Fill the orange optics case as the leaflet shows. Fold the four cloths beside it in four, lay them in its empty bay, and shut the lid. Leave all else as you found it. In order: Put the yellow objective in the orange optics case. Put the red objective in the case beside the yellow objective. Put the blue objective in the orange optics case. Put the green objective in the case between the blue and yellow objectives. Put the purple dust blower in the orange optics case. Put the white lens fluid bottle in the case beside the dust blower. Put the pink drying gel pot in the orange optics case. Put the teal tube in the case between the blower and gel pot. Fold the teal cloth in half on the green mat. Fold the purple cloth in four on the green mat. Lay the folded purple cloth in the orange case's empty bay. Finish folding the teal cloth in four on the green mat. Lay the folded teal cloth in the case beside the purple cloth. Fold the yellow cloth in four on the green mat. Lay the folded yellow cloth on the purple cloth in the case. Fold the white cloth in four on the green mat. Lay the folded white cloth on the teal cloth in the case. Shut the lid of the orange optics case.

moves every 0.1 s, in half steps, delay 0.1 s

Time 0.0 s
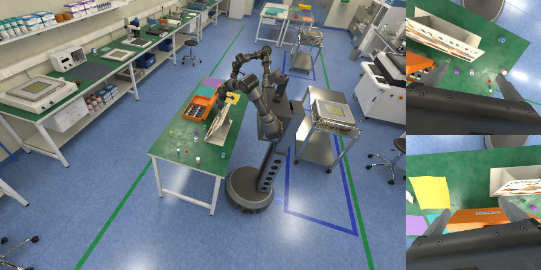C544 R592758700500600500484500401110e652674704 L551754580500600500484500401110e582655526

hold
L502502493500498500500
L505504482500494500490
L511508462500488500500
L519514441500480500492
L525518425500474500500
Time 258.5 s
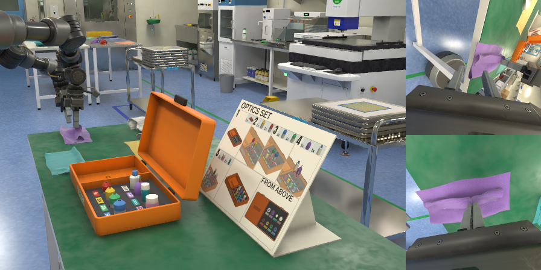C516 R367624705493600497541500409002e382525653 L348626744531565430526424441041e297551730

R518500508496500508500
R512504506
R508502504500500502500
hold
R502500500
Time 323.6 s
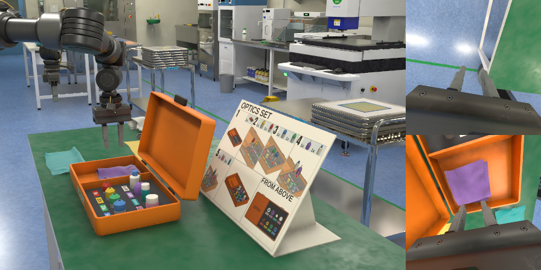C516 R428609590500600500409500459034e427516535 L335606745501600499535499406035e279509747

R426510542500500500503 L534506432496534496500e532500486
R426516546 L534506430496534494500
R430522546 L536506430496534494500
R438528544 L534506430496534496500
R448532538 L534506430496534496500
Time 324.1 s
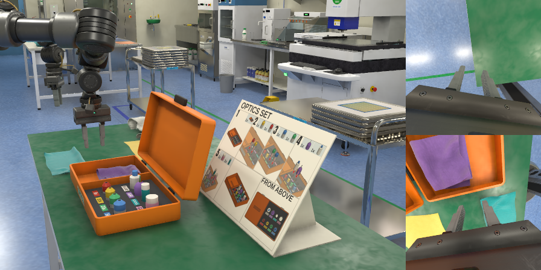C516 R410613601501600500409501459041e432517552 L344607727505600495505495400038e287509743

R464528528 L534506430496534494500
R478518518 L534504430496534494503
L534504430496534494500
L534504428496534494500
R500500500 L534506428496536496500
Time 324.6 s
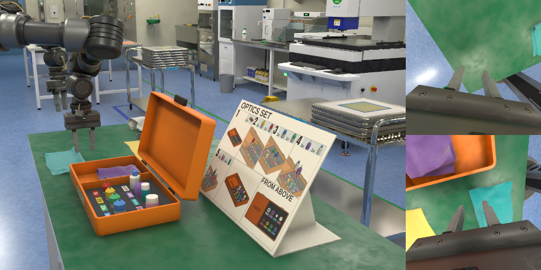C516 R401619608500600500409500459041e433522565 L353609709507599490473492404041e298511737

L534506430496536496500
L534508432496534494500
L532508430496534494500e542504462
L534512428496534492500e542508460
L538514426496532490500e540510462
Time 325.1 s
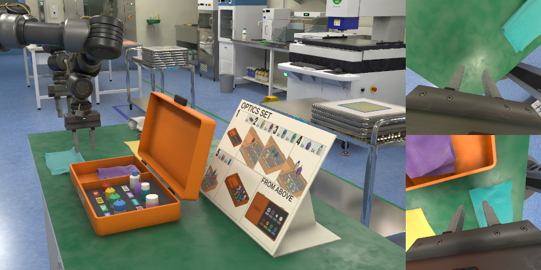C516 R401619608500600500409500459041e433522565 L362611690507599485443491418041e310513728

L538516424494532488500
L538518426494532488500
L538518426496534488500
L536518426496532488500
L534518430496530490500
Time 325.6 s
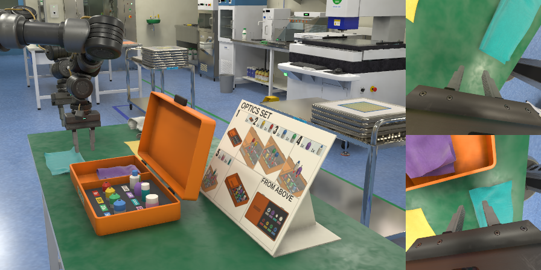C516 R401619608500600500409500459041e433522565 L372615670511597478420495440041e320517716

L530516438496528490500
L522512456496520492500
L514508474496512494500
L506502488
hold
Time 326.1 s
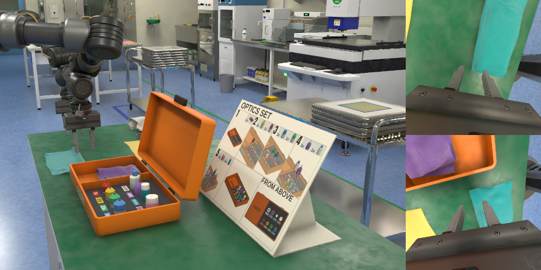C516 R401619608500600500409500459041e433522565 L379619656513595472409500458041e326522707

L500498500500500500500
L500500500
R500500498
R500506496 L498506500
R500514494 L496512498
